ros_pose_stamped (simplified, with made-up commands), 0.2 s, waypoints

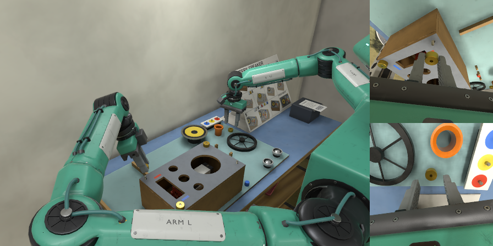R 661 -307 58, -1 0 -100, 99 17 -1, 42. L 562 261 185, -22 -26 -94, 76 -65 0, 23. Base. Camera 15 618 716, 62 -59 -51, -69 -72 0
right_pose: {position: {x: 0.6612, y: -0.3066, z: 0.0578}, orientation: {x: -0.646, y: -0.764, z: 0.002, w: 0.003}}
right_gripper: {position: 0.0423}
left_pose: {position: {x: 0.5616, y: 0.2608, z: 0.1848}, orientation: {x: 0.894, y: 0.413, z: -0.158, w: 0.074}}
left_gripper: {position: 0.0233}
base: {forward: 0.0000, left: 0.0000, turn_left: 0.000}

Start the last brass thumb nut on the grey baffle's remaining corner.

right_pose: {position: {x: 0.6612, y: -0.3065, z: 0.0579}, orientation: {x: -0.646, y: -0.764, z: 0.002, w: 0.003}}
left_pose: {position: {x: 0.5620, y: 0.2616, z: 0.1759}, orientation: {x: 0.894, y: 0.413, z: -0.158, w: 0.074}}
left_gripper: {position: 0.0002}
base: {forward: 0.0001, left: -0.0001, turn_left: 0.000}
